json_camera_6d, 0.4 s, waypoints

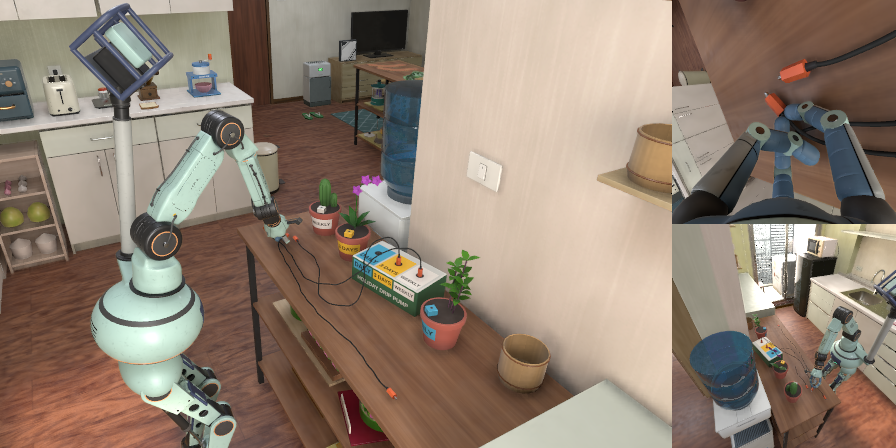R -210 50 1983, 13 42 90, -41 85 -34, 14, tips 0 28 103, 10 4 144, -6 1 141. Base. Camera 1017, 1 -88 -48
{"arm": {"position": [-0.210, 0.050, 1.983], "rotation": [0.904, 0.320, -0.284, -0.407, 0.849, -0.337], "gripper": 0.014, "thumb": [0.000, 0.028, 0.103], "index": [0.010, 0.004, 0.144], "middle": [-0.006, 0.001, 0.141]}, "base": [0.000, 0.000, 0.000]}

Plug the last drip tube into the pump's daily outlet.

{"arm": {"position": [-0.210, 0.050, 1.983], "rotation": [0.904, 0.322, -0.283, -0.408, 0.849, -0.336], "gripper": 0.000, "thumb": [0.000, 0.029, 0.102], "index": [-0.002, -0.002, 0.137], "middle": [0.008, -0.003, 0.132]}, "base": [0.000, 0.000, 0.000]}
